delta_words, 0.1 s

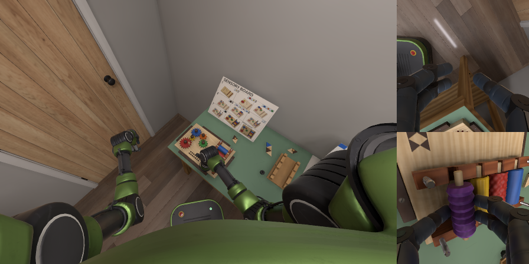R 85 958 309, 31 88 36, 57 -48 67, 27, tips 0 -23 145, 12 21 146, -12 21 146. L -384 908 403, 0 100 0, -13 0 99, 27, tips 0 22 145, 12 -22 146, -12 -22 146. Base. Camera 1025, 0 87 48, 100 0 0

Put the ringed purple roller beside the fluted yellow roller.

R down 11 tipaway 0 close 15t500514496i500488496m500488496 L right 0 close 1t500500500i500501500m500500500
